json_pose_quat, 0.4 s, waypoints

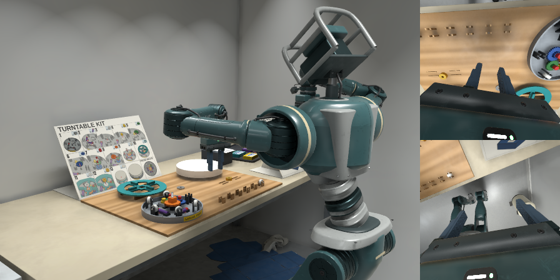R 306 -293 263, -1 0 -100, 0 -100 0, 110. L 446 92 120, 0 0 -100, 15 99 0, 35. Base. Camera -626 1130 531, 71 -67 -20, -68 -73 1
{"right": {"position": [0.306, -0.293, 0.263], "rotation": [0.002, -1.000, 0.001, 0.004], "gripper": 0.110}, "left": {"position": [0.446, 0.092, 0.120], "rotation": [0.000, -0.078, -0.997, -0.002], "gripper": 0.035}, "base": [0.000, 0.000, 0.000]}

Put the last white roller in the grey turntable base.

{"right": {"rotation": [0.001, -1.000, 0.000, 0.000]}, "left": {"position": [0.422, -0.022, 0.110], "rotation": [-0.001, -0.008, -1.000, 0.002]}}
